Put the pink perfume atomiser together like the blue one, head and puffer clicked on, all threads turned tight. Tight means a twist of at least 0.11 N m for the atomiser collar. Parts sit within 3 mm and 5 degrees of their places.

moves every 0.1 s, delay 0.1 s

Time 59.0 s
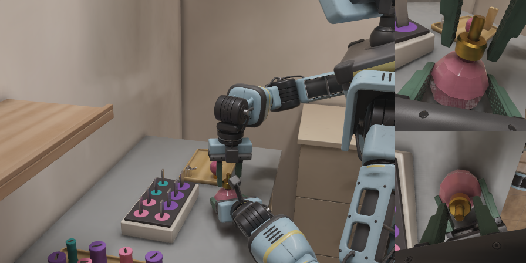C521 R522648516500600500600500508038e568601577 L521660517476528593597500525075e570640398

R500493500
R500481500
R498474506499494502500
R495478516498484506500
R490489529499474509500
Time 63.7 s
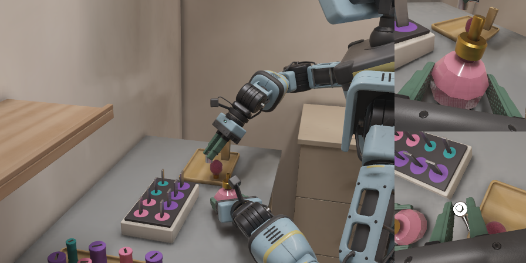C521 R511639544441577478466500594020e588597619 L521660517476528593597500525075e570640398

R530489462
R530489462e485498484
R529490463
R527490466
R521492474
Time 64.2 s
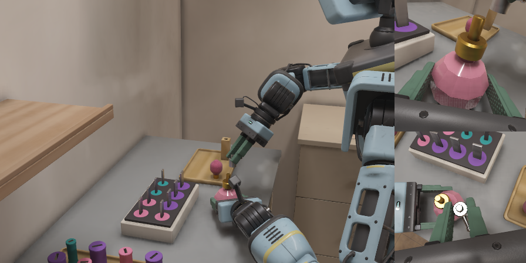C521 R527633524441577478466500594020e581598610 L521660517476528593597500525075e570640398

R514495483
R506498492
hold
R500500500
hold
R498500499
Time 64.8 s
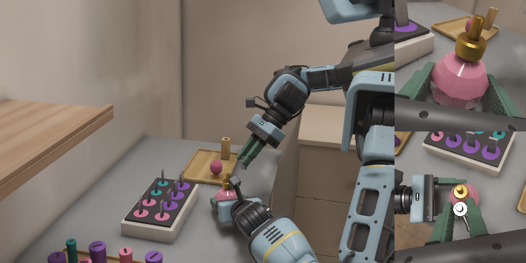C521 R531632520441578478466501594020e579598607 L521660517476528593597500525075e570640398

R489501496
R480501492
R476501491
R478501492
R487503496
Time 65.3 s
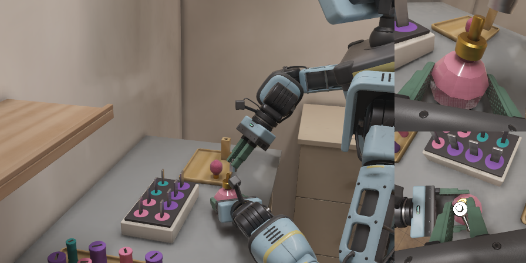C521 R521632516441578478466501594020e576598601 L521660517476528593597500525075e570640398

R496504499
R500505500
R500505500
R500506500
R500505500
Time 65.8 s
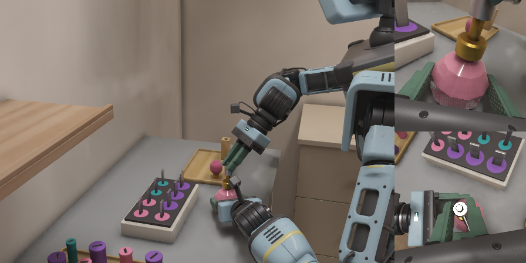C521 R520635516441578478466500594020e576599601 L521660517476528593597500525075e570640398

R500504500
Re499497499
hold
hold
R500506500501500499500
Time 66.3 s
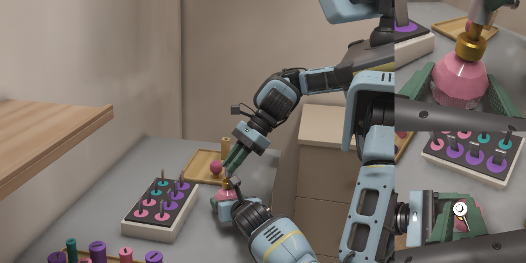C521 R520635516441577478466500594020e576599601 L521660517476528593597500525075e570640398

R500509500
R500512500
R500513500500500498500
R500516500501500497500
R499518500501500496500
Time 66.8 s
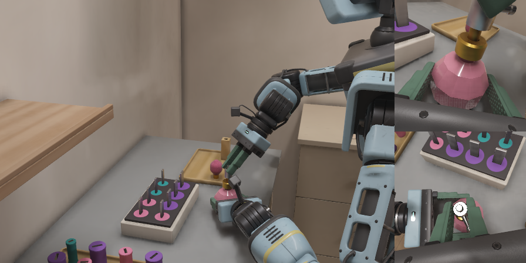C521 R520637516441578478465500594020e576600601 L521660517476528593597500525075e570640398

R500517500
R500515500
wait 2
R500511500
R500508500501500498500
R500503500501500499500
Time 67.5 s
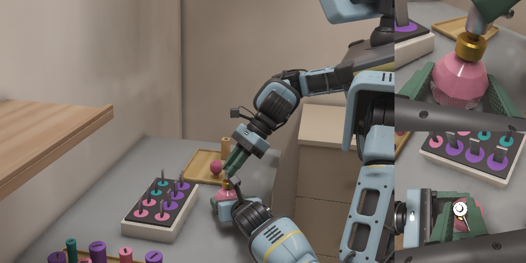C521 R520637516441578478465500594020e576600601 L521660517476528593597500525075e570640398

R500500500500500500500
R500498500
R500496500
hold
hold
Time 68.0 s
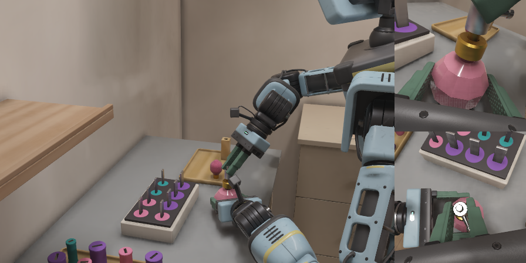C521 R520637516441578478465500594020e576600601 L521660517476528593597500525075e570640398

hold
R500498500500500500538
hold
hold
hold
hold
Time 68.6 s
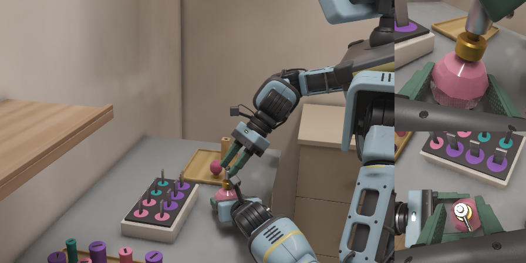C521 R520636516441578478465500594057e576600601 L521660517476528593597500525075e570640398

hold
R502499500
R506489503e501491505
R511479509500501501500e502486510
R512481525500504502500e511490522
